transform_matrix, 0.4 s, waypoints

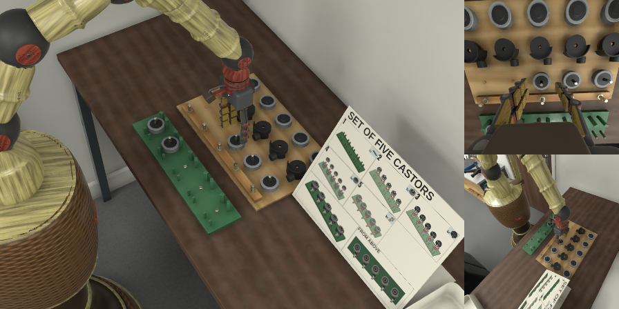R 611 162 74, 0 0 -100, 30 -95 0, 64. Base. Camera 314 -1071 1491, 14 62 -77, 97 -23 -1
matrix: 0.952 0.305 -0.004 0.611 0.305 -0.952 0.001 0.162 -0.004 -0.002 -1.000 0.074; gripper: 0.064
base: 0.000 0.000 0.000

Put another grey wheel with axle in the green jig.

matrix: 0.953 0.305 0.000 0.612 0.305 -0.953 0.002 0.163 0.000 -0.002 -1.000 0.032
